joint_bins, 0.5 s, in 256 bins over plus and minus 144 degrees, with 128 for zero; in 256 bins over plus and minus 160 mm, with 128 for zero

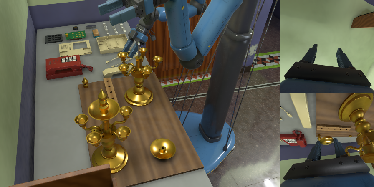R joints -18 -21 123 2 -61 -3, 428 -94 187, 61 24 -76, -36 93 0, 43. L joints 15 24 141 0 -85 0, 581 350 618, 95 25 -17, -26 97 0, 64. Torso joints 793. Base. Camera 689 1064 955, -20 -72 -66, -96 27 0

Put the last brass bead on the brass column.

123 136 140 128 108 128 89 128 128 128 128 128 128 174 128 128 128 128
